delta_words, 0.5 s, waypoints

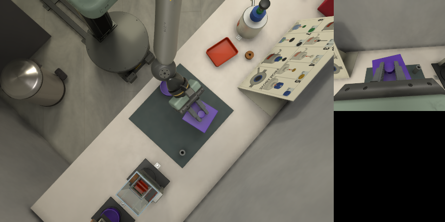R 116 879 88, 58 57 -58, -68 -5 -73, 25. Camera 1072, -1 99 11, 100 1 0

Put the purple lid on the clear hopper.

R left 104 up 128 near 109 tipaway 1 cw 5 tipright 1 close 12
